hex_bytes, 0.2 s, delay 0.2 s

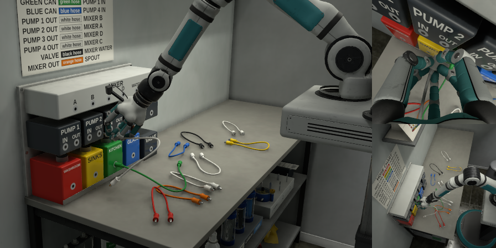R -224 445 1334, -61 77 15, 67 41 63, 12, tips 0 -13 143, 20 -7 146, 8 10 143, -8 13 143, -14 -6 143. Base. Camera 641, 1 29 96, 100 -3 0

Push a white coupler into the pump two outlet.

800800800800800800FFF8007E780F8217F581680A81781D7F081781E7E67F281E800800800
